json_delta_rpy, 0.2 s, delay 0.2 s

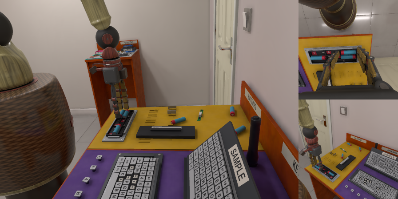R 397 -33 38, 0 0 -100, 41 91 0, 65. Camera 346 -828 394, 20 90 -39, 96 -25 -11

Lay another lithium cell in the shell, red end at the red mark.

{"arm": {"position": {"x": 0.2, "y": 0.0, "z": 1.7}, "grip": 0.46}}
